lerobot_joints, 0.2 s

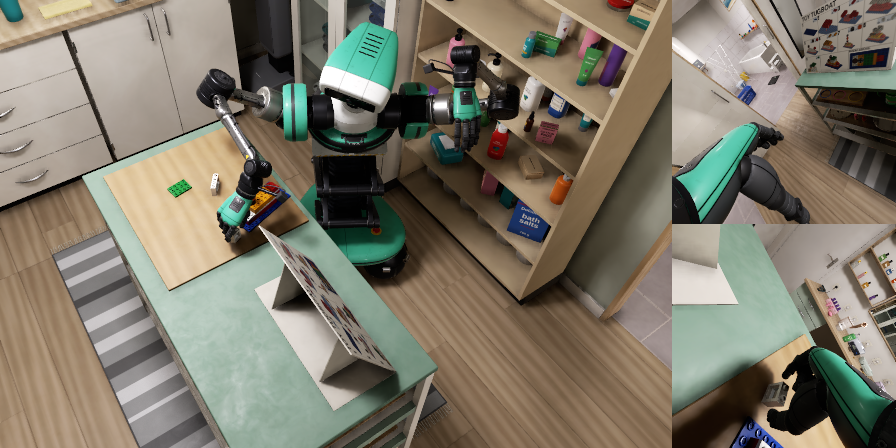R joints 2 129 23 107 86 -74 68, 567 -376 47, -12 -18 -98, 82 -58 1, 31, tips 15 14 125, 15 78 126, 6 43 74, -10 41 66, -22 39 60. L joints 156 61 -70 105 100 -115 46, 420 275 276, 1 0 -100, -100 0 -1, 96, tips 15 12 123, 21 -106 124, 4 -106 125, -13 -107 122, -28 -104 102. Torso joints 75. Base. Camera 1653 -164 1412, -63 5 -78, 6 100 1
{"right_j1.pos": 2.4, "right_j2.pos": 128.9, "right_j3.pos": 23.0, "right_j4.pos": 106.7, "right_j5.pos": 85.9, "right_j6.pos": -74.3, "right_j7.pos": 68.4, "right_grip.pos": 33, "right_thumb_x.pos": 14.6, "right_thumb_y.pos": 14.3, "right_thumb_z.pos": 124.5, "right_index_x.pos": 14.8, "right_index_y.pos": 77.7, "right_index_z.pos": 125.6, "right_middle_x.pos": 6.3, "right_middle_y.pos": 43.4, "right_middle_z.pos": 74.3, "right_ring_x.pos": -9.7, "right_ring_y.pos": 40.7, "right_ring_z.pos": 65.5, "right_little_x.pos": -21.7, "right_little_y.pos": 39.1, "right_little_z.pos": 59.6, "left_j1.pos": 155.7, "left_j2.pos": 61.4, "left_j3.pos": -70.1, "left_j4.pos": 105.2, "left_j5.pos": 99.8, "left_j6.pos": -114.5, "left_j7.pos": 45.7, "left_grip.pos": 100, "left_thumb_x.pos": 15.1, "left_thumb_y.pos": 12.1, "left_thumb_z.pos": 123.0, "left_index_x.pos": 21.1, "left_index_y.pos": -105.7, "left_index_z.pos": 124.2, "left_middle_x.pos": 4.0, "left_middle_y.pos": -106.2, "left_middle_z.pos": 125.3, "left_ring_x.pos": -12.5, "left_ring_y.pos": -106.9, "left_ring_z.pos": 121.5, "left_little_x.pos": -28.1, "left_little_y.pos": -104.4, "left_little_z.pos": 102.2, "t1.pos": 75.4, "forward.pos": 0.0, "left.pos": 0.0, "turn_left.pos": 0.0}

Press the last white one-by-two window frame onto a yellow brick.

{"right_j1.pos": 2.3, "right_j2.pos": 128.7, "right_j3.pos": 22.8, "right_j4.pos": 107.1, "right_j5.pos": 85.5, "right_j6.pos": -74.0, "right_j7.pos": 68.9, "right_grip.pos": 26, "right_thumb_x.pos": 14.7, "right_thumb_y.pos": 18.3, "right_thumb_z.pos": 124.5, "right_index_x.pos": 14.8, "right_index_y.pos": 71.7, "right_index_z.pos": 125.6, "right_middle_x.pos": 6.3, "right_middle_y.pos": 43.3, "right_middle_z.pos": 73.6, "right_ring_x.pos": -9.7, "right_ring_y.pos": 40.7, "right_ring_z.pos": 65.6, "right_little_x.pos": -21.5, "right_little_y.pos": 39.1, "right_little_z.pos": 59.7, "left_j1.pos": 155.7, "left_j2.pos": 61.4, "left_j3.pos": -70.1, "left_j4.pos": 105.2, "left_j5.pos": 99.8, "left_j6.pos": -114.6, "left_j7.pos": 45.7, "left_grip.pos": 100, "left_thumb_x.pos": 15.1, "left_thumb_y.pos": 12.0, "left_thumb_z.pos": 123.1, "left_index_x.pos": 21.1, "left_index_y.pos": -105.7, "left_index_z.pos": 124.2, "left_middle_x.pos": 4.0, "left_middle_y.pos": -106.2, "left_middle_z.pos": 125.3, "left_ring_x.pos": -12.5, "left_ring_y.pos": -106.9, "left_ring_z.pos": 121.5, "left_little_x.pos": -28.1, "left_little_y.pos": -104.4, "left_little_z.pos": 102.2, "t1.pos": 75.5, "forward.pos": 0.0, "left.pos": 0.0, "turn_left.pos": 0.0}
